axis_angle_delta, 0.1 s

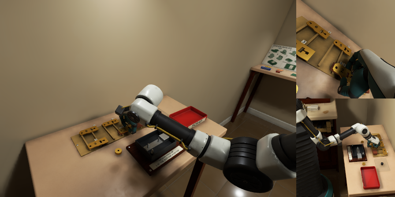R 536 -381 882, -1 1 -100, 90 -44 -1, 14, tips 17 25 107, 17 66 108, 6 44 69, -10 40 61, -21 39 55. Base. Camera 276 65 1313, 33 -82 -47, -90 -42 9

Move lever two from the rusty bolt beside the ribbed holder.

position: 0.0 0.0 -0.1; gripper: 0.0; thumb: 0.1 1.1 -0.4; index: 0.2 -1.3 -0.6; middle: 0.0 0.0 -0.2; ring: 0.0 0.0 -0.2; little: 0.0 0.0 -0.2
base: 0.0 0.0 0.0
